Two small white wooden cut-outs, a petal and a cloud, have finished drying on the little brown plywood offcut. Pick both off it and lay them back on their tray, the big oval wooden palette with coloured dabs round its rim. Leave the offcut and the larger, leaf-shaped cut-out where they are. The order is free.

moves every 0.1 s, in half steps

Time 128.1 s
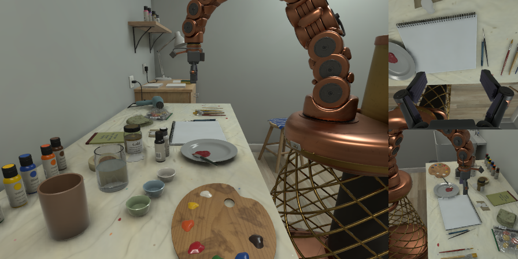C519 R504536508500600500508500600096e545441480

hold
R495502496
R486510493500500500496
R473520486
R458532481500498500490
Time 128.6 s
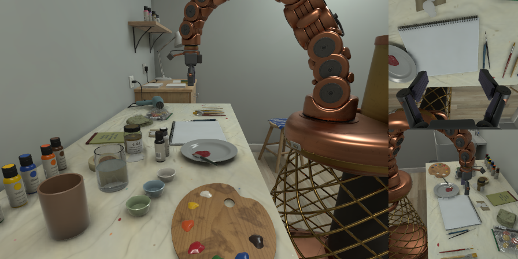C519 R500539506500600500508500600091e543443479

R446544474500494500500
R435556468500492500482
R434564466500488500500
R434570466499486502484
R437578467499484502500
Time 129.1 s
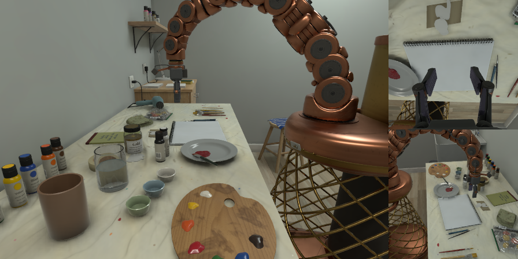C519 R483555498501600499498501600063e528455476

R441580470501484503487
R447586475501484503500
R457590478501484503487
R466586482499488502500
R474576489499492502500
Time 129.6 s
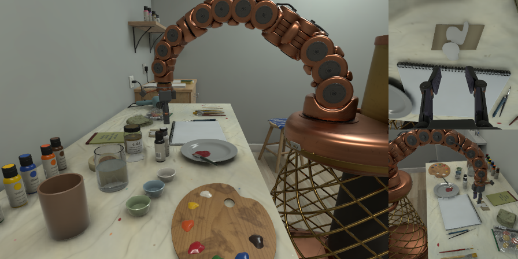C519 R472576492501600500486500599047e514473474

R483558494501494503500
R489544496
R494522498
R500510500499500502500
hold
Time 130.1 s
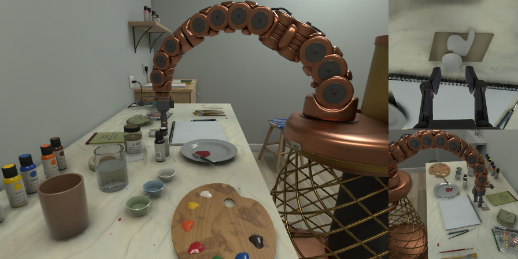C519 R470584491500600500484500599047e511481475

hold
hold
R500506500
R501514498
R501518498
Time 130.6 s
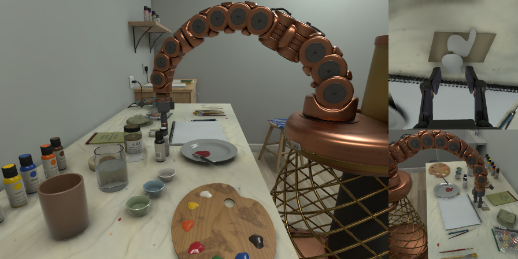C519 R470586491500600500484500599047e511482475

R500514500
R500512500
R500510500500502500489
hold
hold
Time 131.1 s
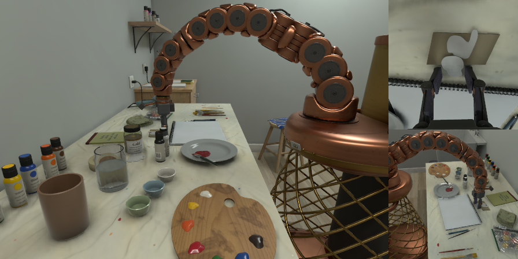C519 R470588491500600500485500599041e510484475

hold
hold
hold
hold
hold
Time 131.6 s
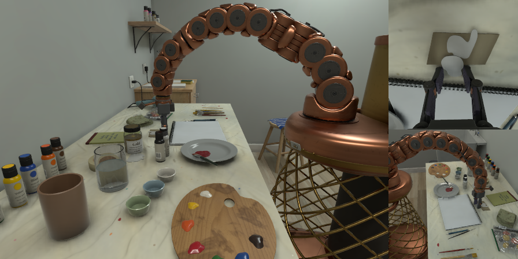C519 R470588491500600500485500599037e510483475

R501490498
R501474496
R501446492
R503426486
R510408472
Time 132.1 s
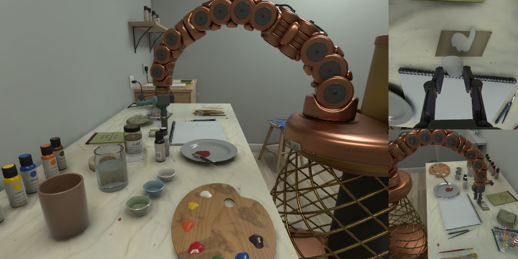C519 R471576488500600500485500599037e513476473

R516404457
R522410438
R525424424
R531444409
R532458399
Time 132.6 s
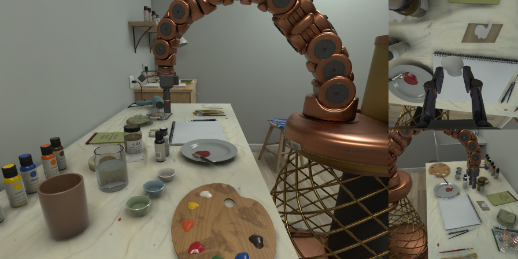C519 R477556470499600500485499599037e521457458

R537478392
R535488391
R537498390
R537498390
R537500390
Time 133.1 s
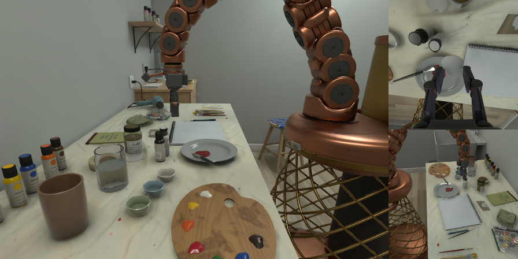C519 R486554441500600501485499599037e529450436

R537504390e529494408
R535500389
R535500389
R537502390
R539504391
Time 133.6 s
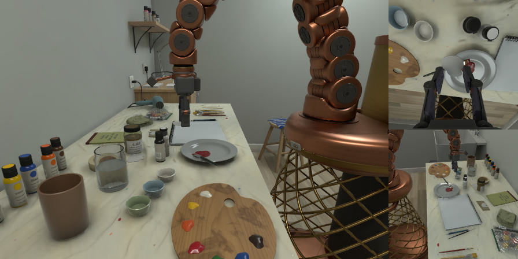C519 R495554413500600501485499599037e537449412

R537502390
R537500390
R535500389
R535500389
R535502389
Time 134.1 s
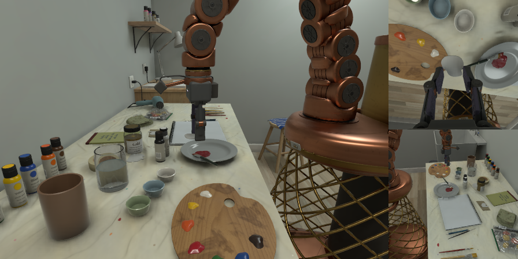C519 R505554385500600501485499599037e547449392

R535504389
R535512389
R536524394
R536542400
R533558408
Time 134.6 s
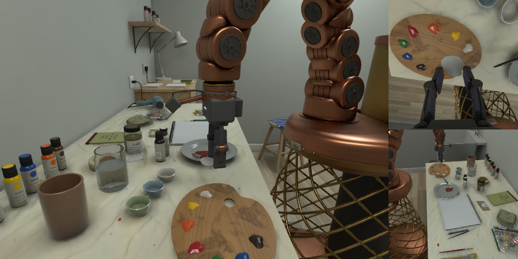C519 R513560358500600501485499599037e555455373

R527574418
R522584433
R517590453
R511582470
R508564484
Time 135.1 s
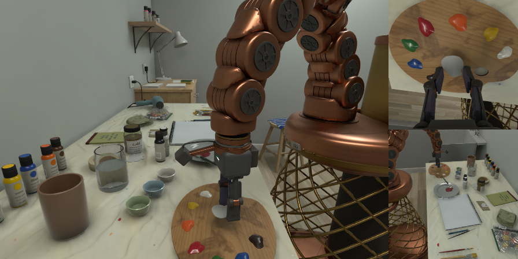C519 R518581344501600501484499599037e553471361

R503544491
R501526496
R502520501
R501514503
R501508503
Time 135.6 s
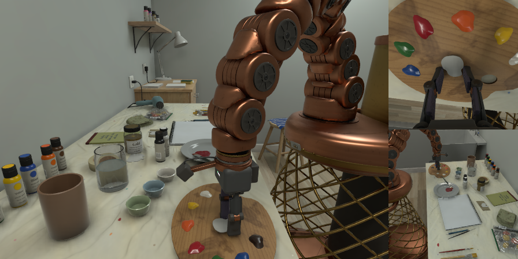C519 R518587343500600500485500599037e552476360

R502504501
hold
hold
hold
R499500502500500500509
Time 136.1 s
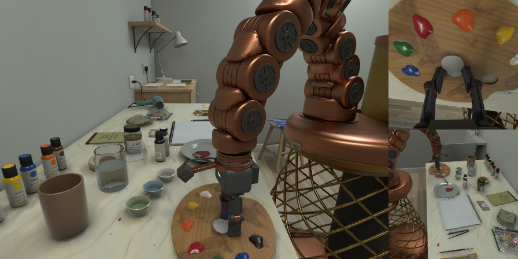C519 R518587343500600500485500599037e552477360

hold
hold
R500500500
R500492500
R499478502
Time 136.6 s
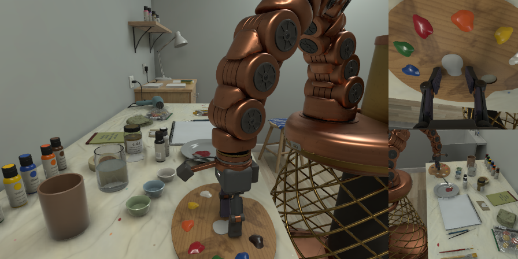C519 R518586343500600500485500599046e552476360

R497456508
R495434513
R489416524
R482404538e517438536
R475408559e510438548
